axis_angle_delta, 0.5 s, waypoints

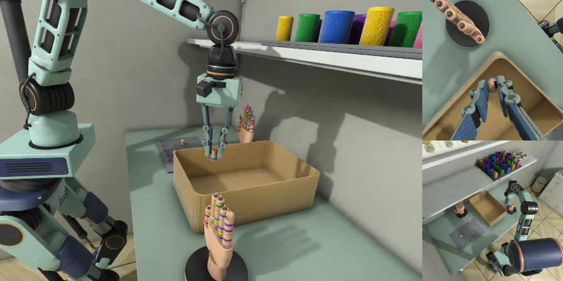R 497 -240 270, -1 1 -100, -93 35 2, 17. Base. Camera 377 -792 531, 18 90 -39, 98 -17 6

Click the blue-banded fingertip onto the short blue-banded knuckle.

position: -0.2 -12.2 -0.4; rotation: 0.00 0.00 1.00 29.1; gripper: 0.0
